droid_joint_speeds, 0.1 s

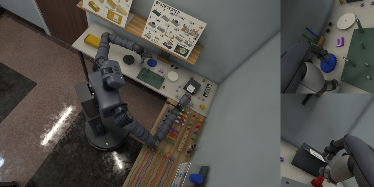R joints 38 42 -45 87 7 -4 47, 703 -190 892, 70 34 -62, 56 27 78, 25, tips 15 27 124, 24 67 125, 6 67 125, -10 40 66, -22 39 60. L joints 68 63 -59 125 61 -80 48, 498 233 962, 0 0 -100, -99 17 0, 52, tips 15 -14 124, 24 -80 126, 6 -80 125, -10 -40 66, -21 -39 60. Torso joints 628. Base. Camera -108 -532 2324, 28 33 -90, 90 -43 12

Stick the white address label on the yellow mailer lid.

[0.20, -0.27, -0.13, -0.46, -0.03, 0.16, -0.06, 0.74, 0.000, 0.000, 0.000, 0.000, 0.000, 0.000, 0.000, 0.000, 0.000, 0.000, 0.000, 0.000, 0.000, 0.000, 0.000, 0.00, 0.00, 0.00, 0.00, 0.00, 0.00, 0.00, 0.46, 0.000, 0.000, 0.000, 0.000, 0.000, 0.000, 0.000, 0.000, 0.000, 0.000, 0.000, 0.000, 0.000, 0.000, 0.000, 0.000, 0.000, 0.000, 0.00]
